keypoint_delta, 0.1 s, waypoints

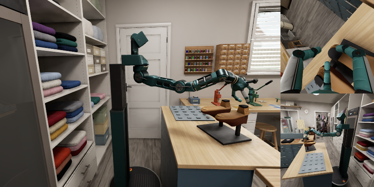R 686 246 909, 53 85 0, -84 53 -11, 51, tips 0 -28 153, 32 18 152, -32 19 152. Base. Camera 1433, 0 21 98, 100 2 0

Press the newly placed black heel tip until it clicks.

R496490497505496499497502500t500500500i500500500m500500500 B500500500
